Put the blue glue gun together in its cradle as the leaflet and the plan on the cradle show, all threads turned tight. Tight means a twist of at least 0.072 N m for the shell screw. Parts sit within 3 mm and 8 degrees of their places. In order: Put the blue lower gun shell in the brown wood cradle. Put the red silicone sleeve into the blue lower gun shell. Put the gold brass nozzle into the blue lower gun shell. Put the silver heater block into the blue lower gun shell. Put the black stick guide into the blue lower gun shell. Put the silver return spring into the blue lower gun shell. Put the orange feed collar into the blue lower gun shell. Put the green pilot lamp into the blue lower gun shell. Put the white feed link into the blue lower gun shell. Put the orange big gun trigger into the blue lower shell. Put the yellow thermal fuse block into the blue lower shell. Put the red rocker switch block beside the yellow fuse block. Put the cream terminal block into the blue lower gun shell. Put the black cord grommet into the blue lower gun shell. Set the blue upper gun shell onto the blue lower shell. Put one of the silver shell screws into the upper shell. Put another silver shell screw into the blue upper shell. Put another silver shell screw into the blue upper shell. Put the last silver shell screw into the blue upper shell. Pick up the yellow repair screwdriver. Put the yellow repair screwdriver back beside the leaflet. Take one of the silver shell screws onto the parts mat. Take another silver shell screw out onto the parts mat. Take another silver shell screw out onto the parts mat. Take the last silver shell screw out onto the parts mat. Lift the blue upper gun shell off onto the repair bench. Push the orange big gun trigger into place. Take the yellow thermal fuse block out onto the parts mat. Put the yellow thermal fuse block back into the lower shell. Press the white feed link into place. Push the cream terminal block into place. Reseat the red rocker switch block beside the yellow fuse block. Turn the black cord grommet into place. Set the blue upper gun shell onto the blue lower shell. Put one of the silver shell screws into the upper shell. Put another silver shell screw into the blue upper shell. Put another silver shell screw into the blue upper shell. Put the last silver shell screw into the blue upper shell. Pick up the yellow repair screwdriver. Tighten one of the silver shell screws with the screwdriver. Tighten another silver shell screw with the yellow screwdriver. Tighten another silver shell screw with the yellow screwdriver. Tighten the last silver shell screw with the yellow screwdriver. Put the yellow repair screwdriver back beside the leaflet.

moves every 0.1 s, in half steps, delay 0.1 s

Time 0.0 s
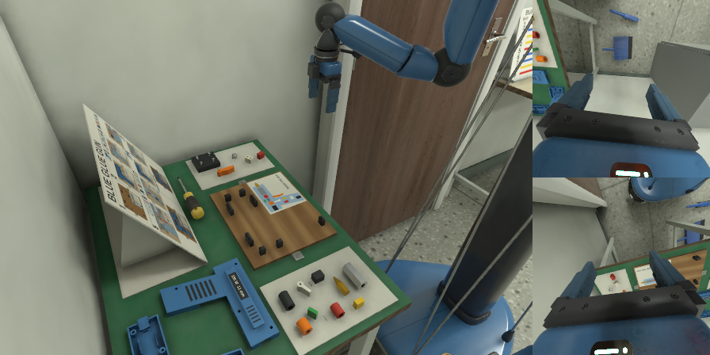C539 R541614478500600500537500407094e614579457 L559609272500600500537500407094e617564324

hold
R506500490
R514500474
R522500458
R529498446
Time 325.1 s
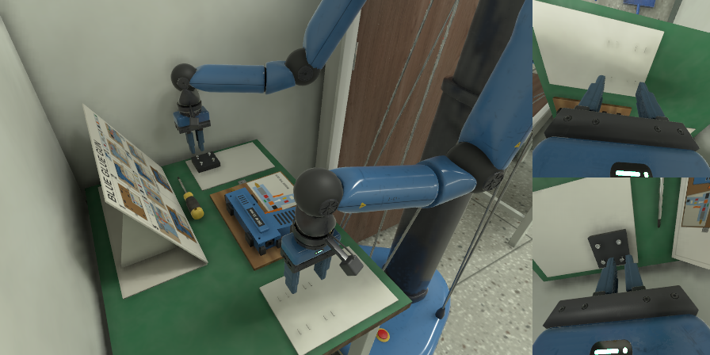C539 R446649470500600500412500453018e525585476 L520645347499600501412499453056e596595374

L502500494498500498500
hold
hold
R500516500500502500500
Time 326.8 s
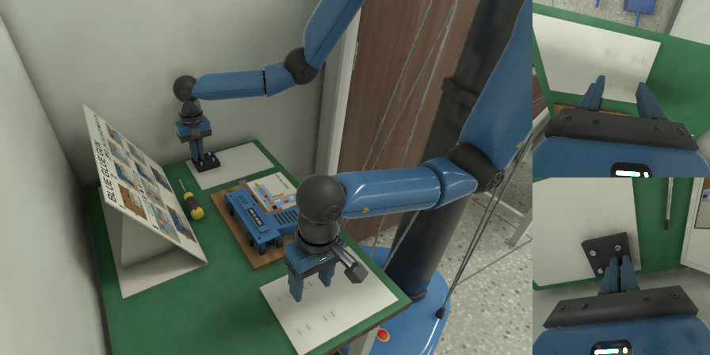C539 R446657471500600500411500454008e524585476 L521646345500600500412500452056e595595374

hold
R500474500
R502448496
R512436480
R526438458
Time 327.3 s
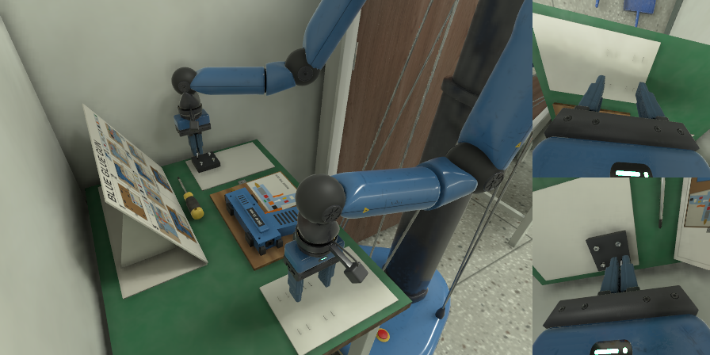C539 R446650470500600500411500455008e525585476 L521646345500600500412500452056e595595374

R539462434
R549488416
R551498408
R553500407
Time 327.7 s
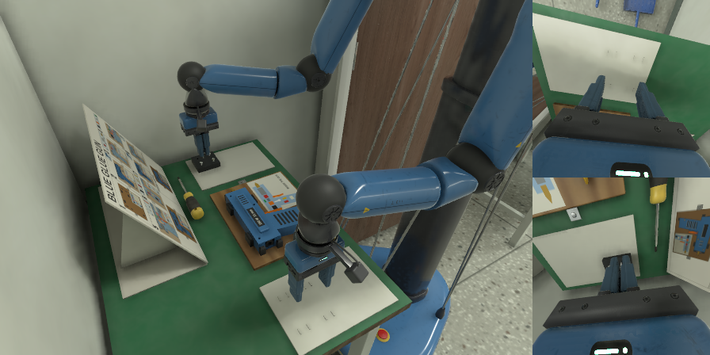C539 R455643454500600500411500454008e532588472 L522646345500600500412500452056e595595374

R553502409498498500500
R553500409
R553500409
R551500408
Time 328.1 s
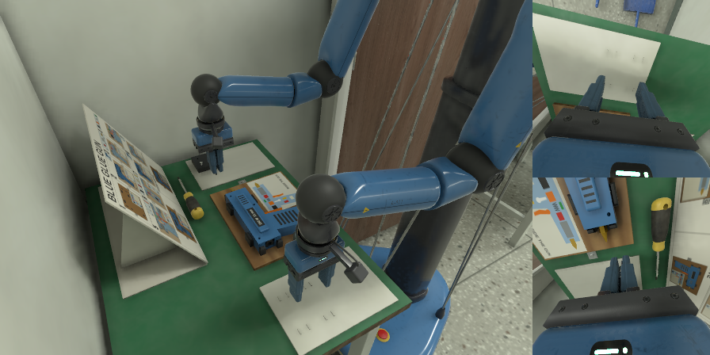C539 R467643434500600500411500454008e539591467 L521646345500600500412500452056e595595374

R551500408
R553500409
R553500409
R553500407
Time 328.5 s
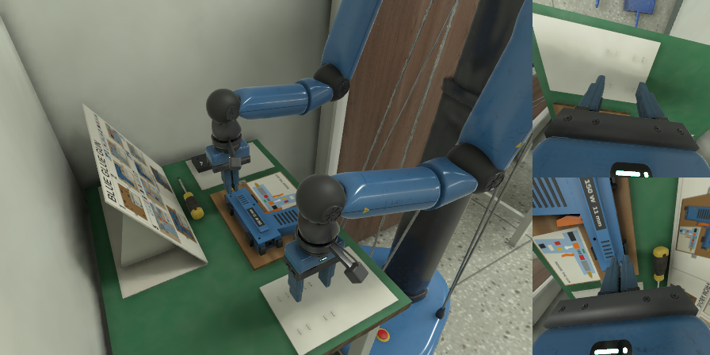C539 R479643413500600500411500454008e543591462 L521646345500600500412500452056e595595374

R551498408
R551498410
R551500412
R547502418500498500500
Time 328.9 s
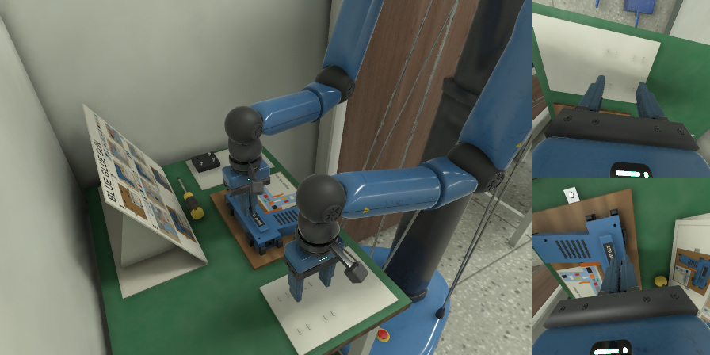C539 R491643393500600500411500454008e544589454 L521646345500600500412500452056e595595374

R533514442
R518524470
R506516490
hold
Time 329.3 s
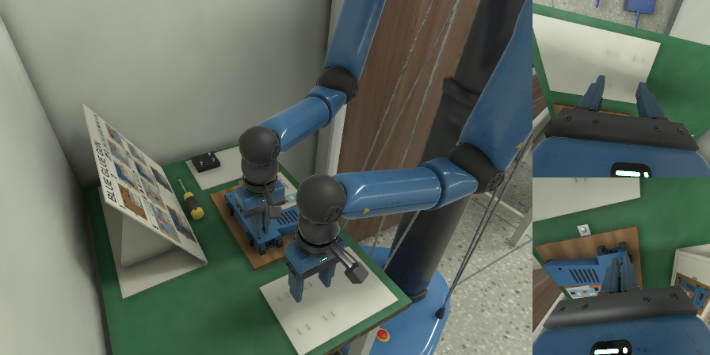C539 R497646382500600501412500453008e544587447 L522646344500600500412500452056e595595374

R500500502
hold
R500500500
hold
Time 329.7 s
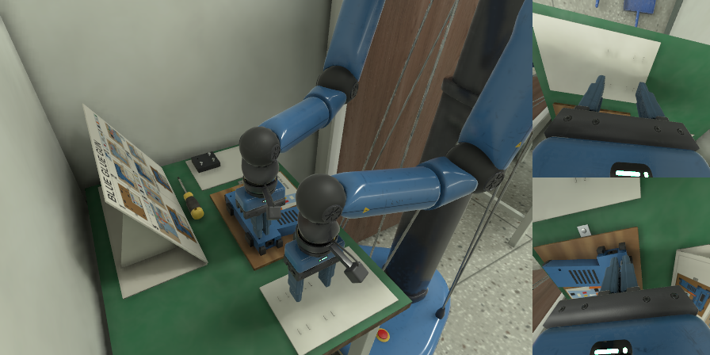C539 R497647382500600500412500453008e544587447 L521646345500600500412500452056e595595374

hold
R498500498
hold
R500500498
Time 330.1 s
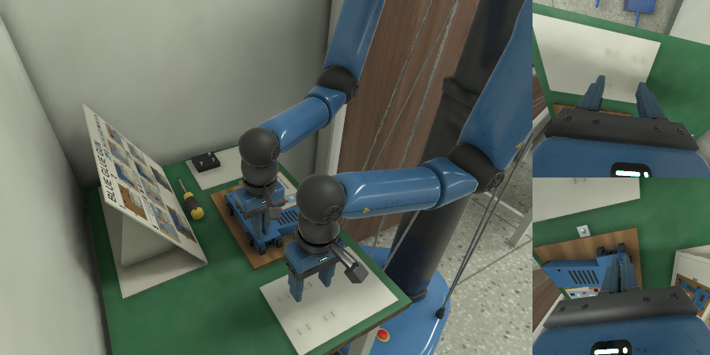C539 R497647382500600500412500453008e544587447 L521646345500600500412500452056e595595374

hold
R500504500
R500508500
R500506500
hold
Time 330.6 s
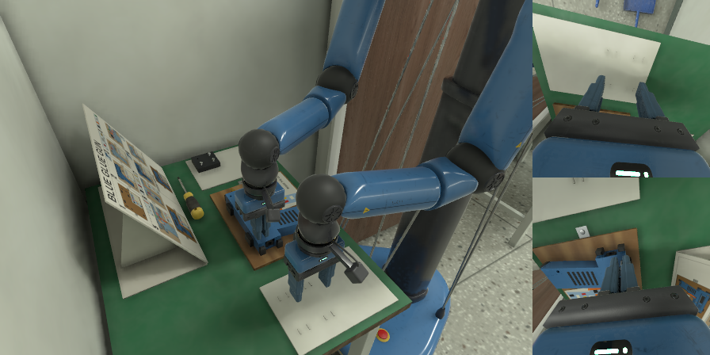C539 R497648381500600500412500453008e544586446 L521646345500600500412500452056e595595374

hold
R502506502
R502510502
R500512500
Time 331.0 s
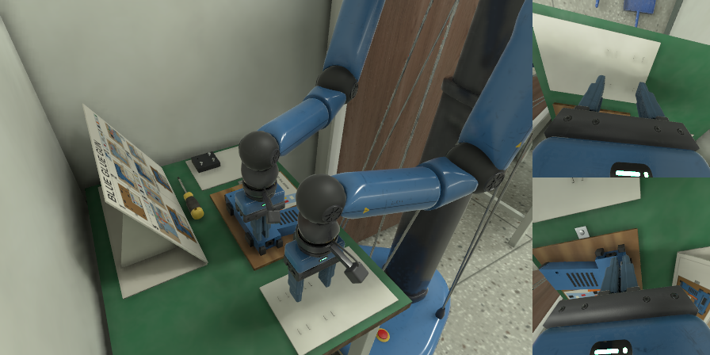C539 R497649382500600500412500453008e544586446 L521646345500600500412500452056e595595374

R500510498500500500510
R500504500500500500508
hold
hold
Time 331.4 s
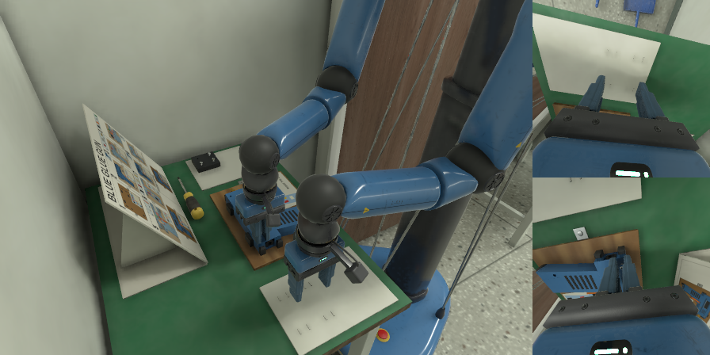C539 R497651381500600500412500453018e543586446 L521646345500600500412500452056e595595374

hold
R500500500
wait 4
R498476506
R492454516500502500503
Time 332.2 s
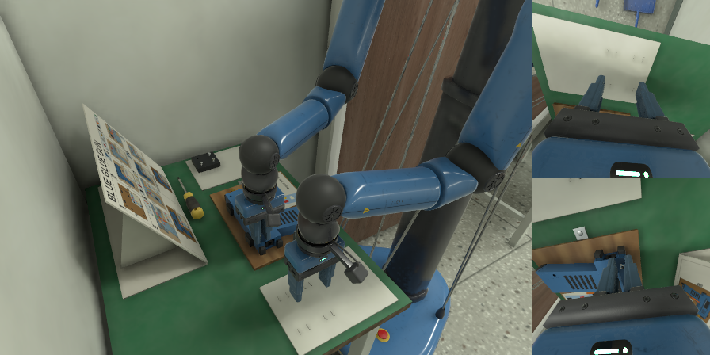C539 R497651381500600500412500453016e543586446 L521646345500600500412500452056e595595374

R474462546500508500500
R457480576500514498500
R449492590500516498500
R447498593500516500500
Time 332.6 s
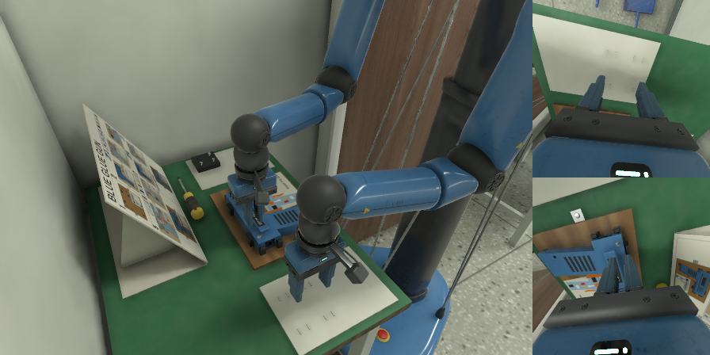C539 R491643391500600500409500458016e543588452 L522646344500600500412500452056e595595374

R449500594500516500500
R449500592500518500500
R449500592502518502500
R447500593502516502500
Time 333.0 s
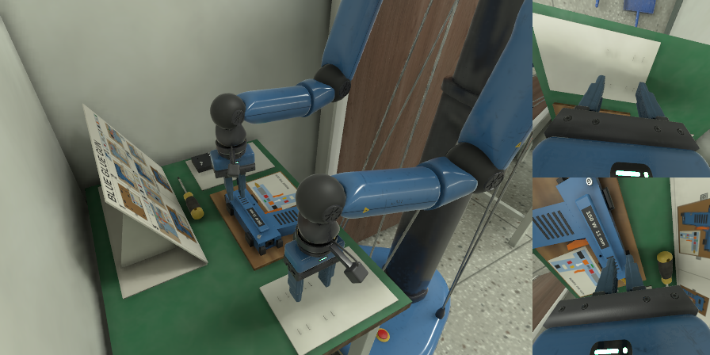C539 R480643412501600499404500471019e543590461 L521646345500600500412500452056e595595374

R447500593502516500500
R447500593500516500500
R447500593500516500500
R449500592502518500500
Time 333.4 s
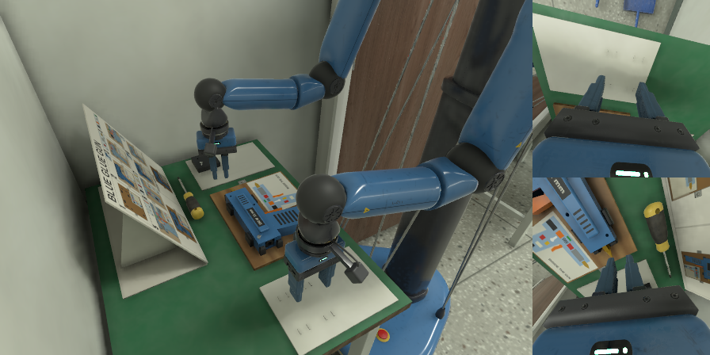C539 R467643433500600499401500483019e540591466 L521646345500600500412500452056e595595374

R447498595502518502500
R447500593502516502500
R451506588502516500500
R457512578500514500500
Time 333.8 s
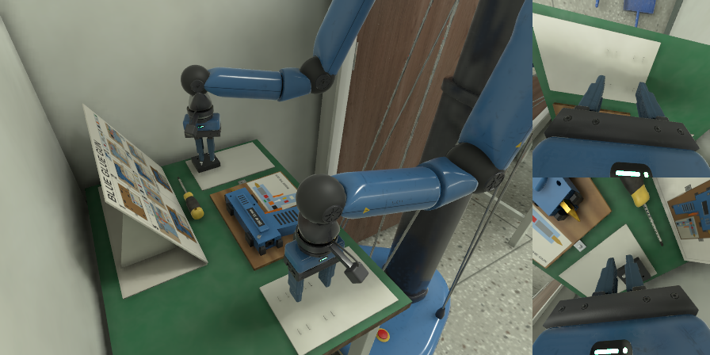C539 R456643454500600500400500496019e533589471 L521646345500600500412500452056e595595374

R470524550500508500500
R488532522502504500500
R498520506502502502500
R500506502
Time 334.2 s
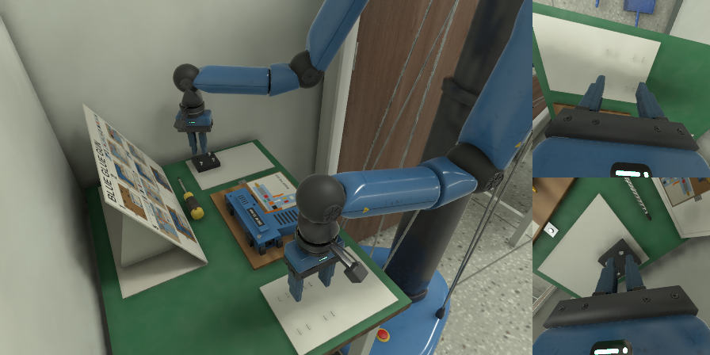C539 R449648466501600500400501503019e528587474 L521646345500600500412500452056e595595374

hold
hold
hold
hold
